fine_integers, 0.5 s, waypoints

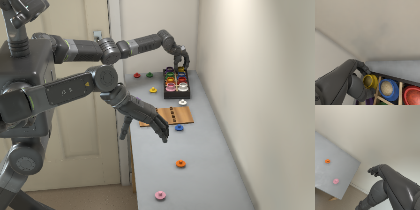R 383 -327 339, 0 0 -100, 100 0 0, 96, tips 15 -12 123, 21 106 124, 4 106 125, -13 107 122, -28 104 102. L 613 614 59, 0 0 -100, -75 -66 0, 41, tips 15 -18 124, 24 -75 125, 6 -74 125, -10 -40 65, -21 -39 58. Base. Camera 360 -1267 1030, 6 84 -53, 100 -7 -1
38323,-32652,33880,-22200,-22203,11,9600,1494,-1202,12307,2112,10563,12425,395,10632,12533,-1255,10667,12163,-2815,10435,10223,61285,61404,5943,-28559,13018,7,4112,1505,-1836,12402,2397,-7466,12537,581,-7429,12530,-969,-3988,6455,-2103,-3892,5776,0,0,0

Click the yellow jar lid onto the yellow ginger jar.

38316,-32626,33894,-22202,-22205,-1,9600,1492,-1200,12307,2113,10562,12425,393,10631,12533,-1256,10666,12164,-2816,10434,10224,61285,61404,7943,-28543,13181,34,3849,1517,-2087,12402,2396,-7170,12535,580,-7134,12529,-979,-3989,6512,-2089,-3900,5881,1,24,1
